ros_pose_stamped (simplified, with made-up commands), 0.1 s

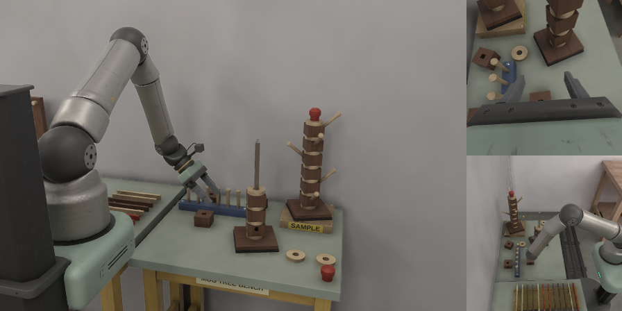R 536 -149 835, -2 -70 -72, -100 3 1, 73. Base. Camera -635 -524 1391, 92 24 -32, 25 -97 1
pose: {position: {x: 0.5364, y: -0.1494, z: 0.8352}, orientation: {x: 0.647, y: -0.664, z: 0.260, w: 0.271}}
gripper: {position: 0.0728}
base: {forward: 0.0000, left: 0.0000, turn_left: 0.000}

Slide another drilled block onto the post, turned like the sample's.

pose: {position: {x: 0.5478, y: -0.1227, z: 0.8059}, orientation: {x: 0.663, y: -0.650, z: 0.265, w: 0.261}}
base: {forward: 0.0000, left: -0.0002, turn_left: 0.000}
